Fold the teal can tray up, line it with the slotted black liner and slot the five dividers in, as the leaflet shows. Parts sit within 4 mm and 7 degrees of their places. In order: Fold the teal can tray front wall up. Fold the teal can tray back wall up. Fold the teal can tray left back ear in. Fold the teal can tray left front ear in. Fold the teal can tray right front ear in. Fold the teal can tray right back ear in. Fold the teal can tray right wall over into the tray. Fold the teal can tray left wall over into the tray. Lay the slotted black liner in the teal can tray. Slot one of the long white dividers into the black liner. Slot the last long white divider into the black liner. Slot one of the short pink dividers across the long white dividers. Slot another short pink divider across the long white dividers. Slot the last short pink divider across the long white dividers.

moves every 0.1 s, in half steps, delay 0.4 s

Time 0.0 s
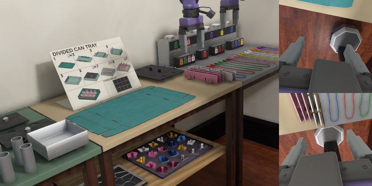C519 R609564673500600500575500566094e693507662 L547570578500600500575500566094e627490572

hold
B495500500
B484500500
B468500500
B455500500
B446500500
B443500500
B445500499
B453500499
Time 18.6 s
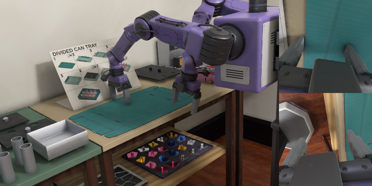C519 R533626559484597518435475572094e575530613 L463633616500600500567500426094e504538555

R500516500e495528508 L561508479
R500516500e495530510 L562508478
R498514501500502500500e497524510 L564508478
R500514500e497526508 L564508478
R500510500 L565510480
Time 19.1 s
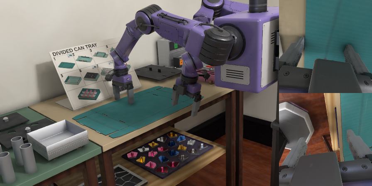C519 R533629559484597518435476572094e574535615 L471633614499600500567501426094e507530554

R500508500 L563510480
R500506500 L556510483500502500500
R500506500 L546510485
L528510489
L515510494
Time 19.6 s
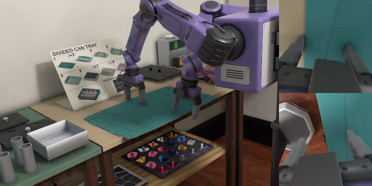C519 R533632559484597518436476573094e573540616 L484633609499600500567501426093e512521554

hold
hold
hold
R494502507 L504514499
R490504512 L504520499
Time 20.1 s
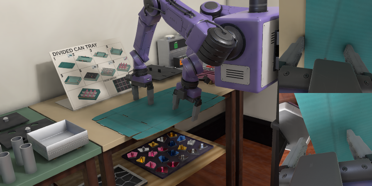C519 R533633559484597518436476573094e573540616 L491633607500600500566500425093e515518554

R487504516
R487500516497500499500
R488492513
R491484510
R491474510
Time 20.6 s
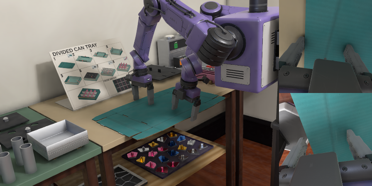C519 R532633560484597518436475573094e573541617 L491633607500600499566500425093e514518554

R488468513e508484510
R483464517e509486512
R477462524e509486514
R475464529e509486514
R473470531503502503476
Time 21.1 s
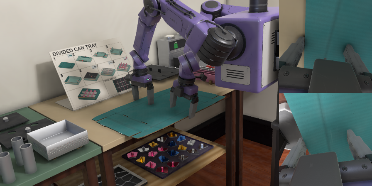C519 R531629562485597517435477573094e575539619 L491633607500600499566499425093e514519554

R472482532 L505526496
R472490532504500505460
R473502530503500503479
R472512532503500501488
R470522533
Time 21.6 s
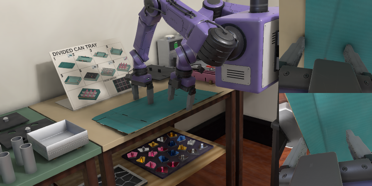C519 R528622565485598517436478573071e577536622 L491633607500600500566500425093e514519554

R473526531e499522509
R478528526e498522507
R484524519e498520505
R494510507
R504494494503500501505
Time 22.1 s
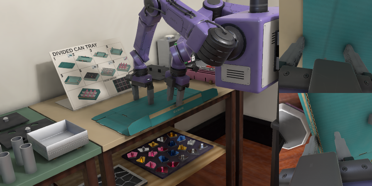C519 R523624570485597517436478573041e577538624 L491633607500600500566500425093e514518554

R516484481 L504512499
R526480473500500500510 L504504499
R538486471494500496500 L504490499
R550496468487500488500e508500516 L504478500500500500500
R557520474480500482500e509526529 L505472509496500495500
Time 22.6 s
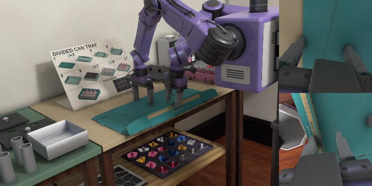C519 R523624570485597518436477573046e577538624 L491633607500600500566500425093e514518554

R552540485478500481500e509542535 L509480514490500491500
R536550499480500482500e508548533 L510490520487500488500
R520550507484500487500 L510496520484500487500
R507538508490500491500 L509496518487500488500
R500524506 L510498515488502490500
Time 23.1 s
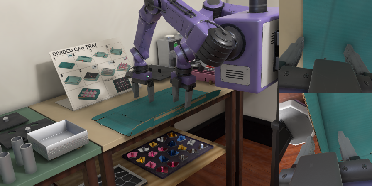C519 R534625564494600507434491575056e578540627 L493629608502600497566496425094e515517553

R496510506 L509504512491500493500
R494504507500500500460 L507514508493500494500
R494500507500500500460 L503518503
R496500506500500500460 L503516501
R497500503500500500482 L500508500
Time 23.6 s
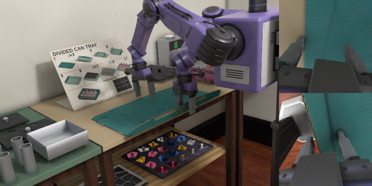C519 R536633566501600500434501575056e579547631 L495629612511599487565483426094e514524557

hold
hold
hold
R498502501500500500497
hold
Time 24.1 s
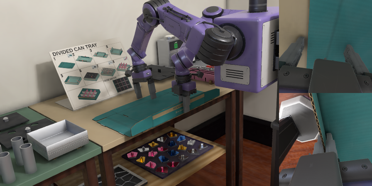C519 R535633567500600500434501575007e579547631 L495631612512598486565481426094e513527558

hold
R500508500
R500512500
R500514500 L502502499
R500514500
L508502493
L513502484
L517502478
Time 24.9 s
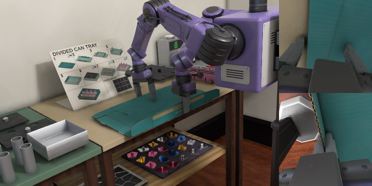C519 R535634567500600500434500575006e579547631 L495631612512598486565481426094e513527558

R500510500 L516502479501500502500
R501506502 L511508485509500507500
R498502505 L510514488516500515500
R496498506 L510520488523500521500
R496498506 L510522488526502524500
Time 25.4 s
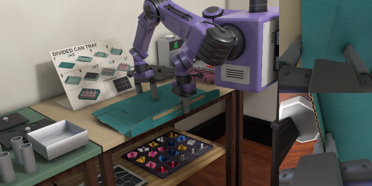C519 R535634566500600500434500575007e579547630 L498631610512598487565482426094e514523557

L512514487528502524500
L514504482526502524500
R498500501500500500500 L498504501500500500500
R498500501
hold
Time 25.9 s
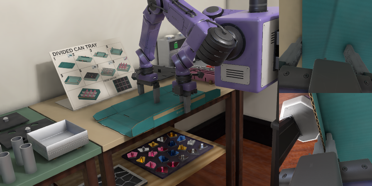C519 R536633566501600498434502575007e579547631 L498633609499600501566501425094e518516555

L500500500503500503500
hold
L500500500506500504500
R497500503503500503500 L502500495510500509500
L503498492516500513500
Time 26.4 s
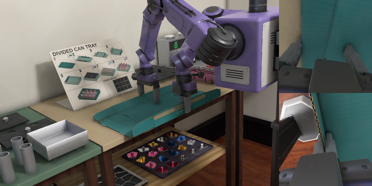C519 R536633565502600498434503575006e579547631 L498633609500600500566500425094e518516555

R497502503505500502500 L508498488519500516500
L513496484519502516500
L518496480516500515500
L520494475511500513500
R491502510503500503500 L525492469505500507500
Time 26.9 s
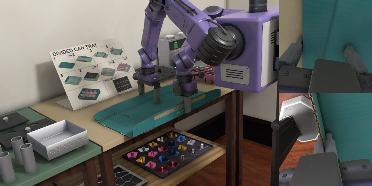C519 R536633565501600499434501575006e579546630 L498632609494600507566509426094e521512554

R491504510 L528488466497500499500
R491506510 L528484466485500489500
L525484469475500480476
L522488473469502475500
L520494475470502473460
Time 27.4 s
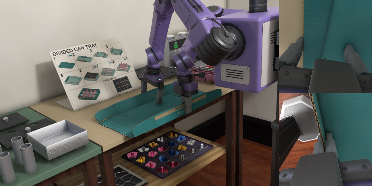C519 R537633565501600499434502575007e579546630 L501628605486597517565522427094e529505552

L522506474471500475479
R491506510 L522512474474500478500
L519516478482500486500
hold
L500502500499500498500
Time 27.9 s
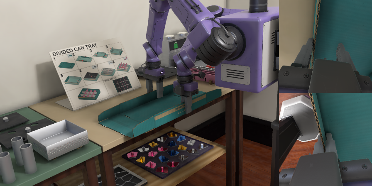C519 R536633565501600499434501575007e579546630 L506624600501600499566498425052e522506549

L490490512503500503500
R493504509 L475482529507500506500
R494502507 L466476539509500507500
L461470543512500508500
R494502507 L463462538510496509500
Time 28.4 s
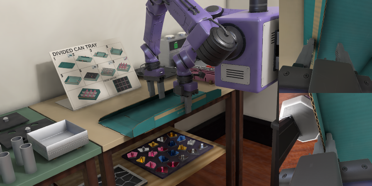C519 R536633565500600500434501575006e579546630 L507625599505600494566492425051e520507549

R486500518 L467452521507480506500
R472500534 L462454506503462503460
R458500552e508516516 L433472493502444499460
R447502563e512518521 L401492486502434499460
R442500567e512518519 L380506482502428499483
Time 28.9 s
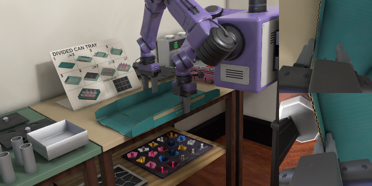C519 R535633567500600500434499575006e579546630 L499618607499600501569501428050e521506548

R448500560e506512511 L374510479500426500500
R462500547e505510509 L374508479500426500500
R476502533e501510504 L375508481500426500500
R487508518 L375510481502426499500
R494514507 L374512479502426499500
